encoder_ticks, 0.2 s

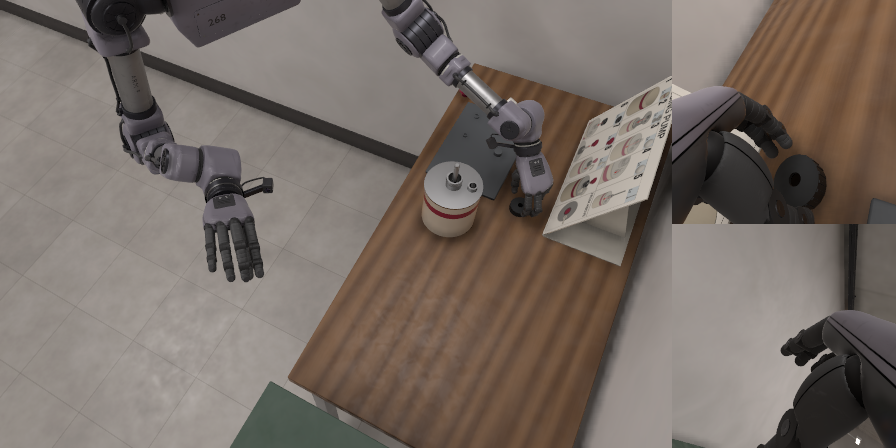R joints -7 9 136 152 36 -158, 524 -238 465, 83 -30 -46, 49 0 87, 96, tips 15 -12 123, 26 105 124, 5 106 125, -16 106 122, -40 102 103. L joints 10 26 60 51 -43 -42, 479 465 37, 0 0 -100, -97 26 0, 57, tips 15 -11 124, 24 -83 125, 5 -83 125, -11 -40 66, -27 -38 60. Torso joints 607. Base. Camera 959 -278 1240, -48 22 -85, 51 86 -7
1974,2151,3593,3776,2454,247,96,15,-12,123,26,105,124,5,106,125,-16,106,122,-40,102,103,2164,2344,2735,2631,1563,1572,57,15,-11,124,24,-83,125,5,-83,125,-11,-40,66,-27,-38,60,607,0,0,2048

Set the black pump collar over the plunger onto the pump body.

1974,2151,3593,3777,2454,247,96,15,-12,123,26,105,124,5,106,125,-16,106,122,-40,102,103,2187,2333,2677,2650,1584,1527,57,15,-11,124,24,-82,125,5,-83,125,-11,-40,66,-27,-38,59,607,0,0,2048
